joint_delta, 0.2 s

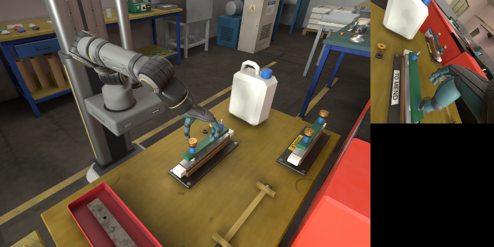R joints 51 50 65 67 -18 60 -47, 593 -50 119, 0 0 -100, 70 71 0, 52, tips 13 4 104, 20 68 105, 6 68 105. Torso joints 365. Base. Camera 876 -404 497, -56 58 -59, 72 70 0

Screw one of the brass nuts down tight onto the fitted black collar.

R547476518560515480494494t500504500i500497500m500497500 B500500500
